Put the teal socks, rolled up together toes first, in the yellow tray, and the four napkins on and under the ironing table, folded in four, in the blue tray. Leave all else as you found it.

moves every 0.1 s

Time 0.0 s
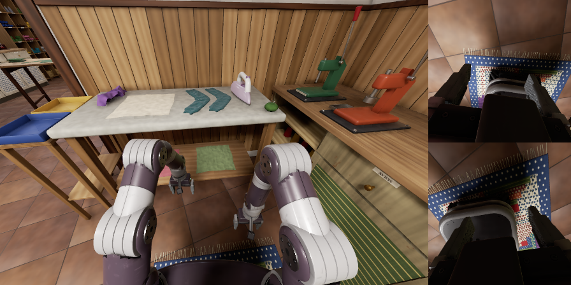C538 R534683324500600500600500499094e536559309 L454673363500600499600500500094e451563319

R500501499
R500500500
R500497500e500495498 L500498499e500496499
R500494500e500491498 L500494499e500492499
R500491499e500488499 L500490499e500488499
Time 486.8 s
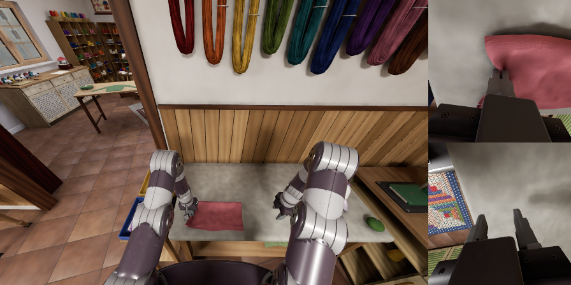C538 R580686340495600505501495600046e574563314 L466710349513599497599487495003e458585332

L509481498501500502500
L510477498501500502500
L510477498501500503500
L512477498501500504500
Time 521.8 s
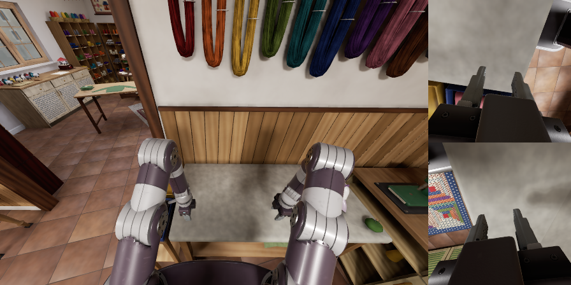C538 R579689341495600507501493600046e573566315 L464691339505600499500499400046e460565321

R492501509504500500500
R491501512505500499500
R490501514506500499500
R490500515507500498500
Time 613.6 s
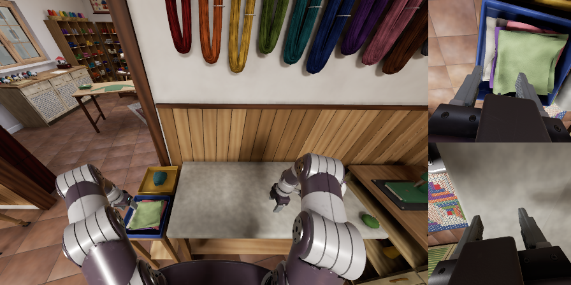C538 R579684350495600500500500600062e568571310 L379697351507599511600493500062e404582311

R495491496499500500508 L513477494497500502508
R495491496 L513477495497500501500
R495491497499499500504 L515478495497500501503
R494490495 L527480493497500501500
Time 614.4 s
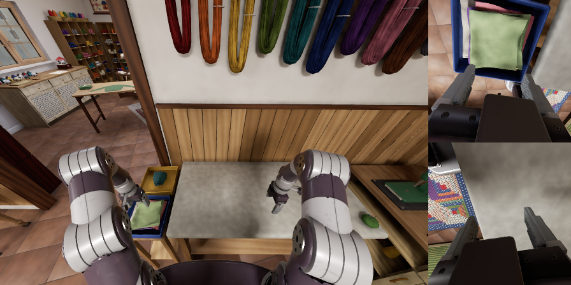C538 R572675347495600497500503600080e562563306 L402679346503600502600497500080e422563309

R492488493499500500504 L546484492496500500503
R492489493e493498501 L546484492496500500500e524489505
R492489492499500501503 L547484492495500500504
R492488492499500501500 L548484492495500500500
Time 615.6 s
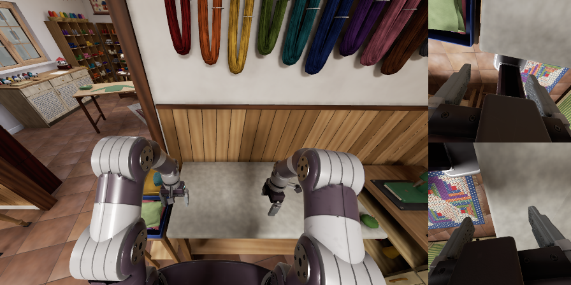C538 R561662340495600493500507600094e555553296 L452662338499599486600501501094e452549302

hold
hold
hold
hold
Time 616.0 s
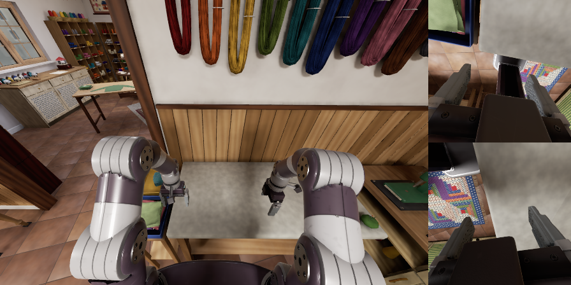C538 R561662340495600493500507600094e555554296 L452662338500599486600500501094e453549302

R502501498 L502500499
hold
hold
hold
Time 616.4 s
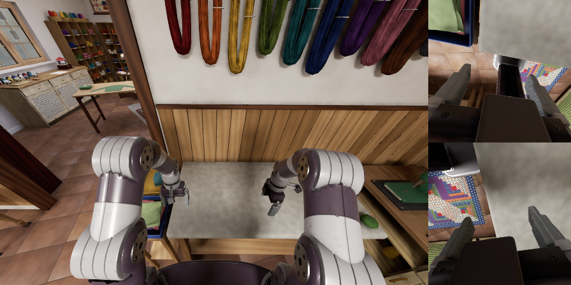C538 R562662340495600493500507600094e555554296 L452662338500599486600500501094e453549302

hold
hold
hold
hold
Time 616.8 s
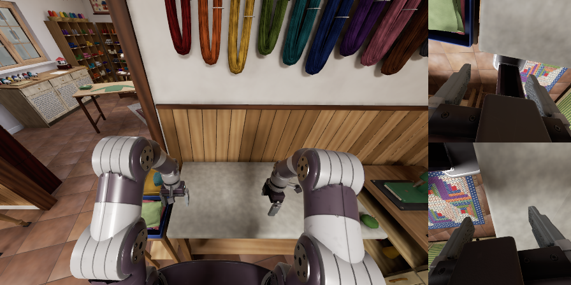C538 R562662340495600493500507600094e555554296 L452662338500599486600500501094e453549302

done
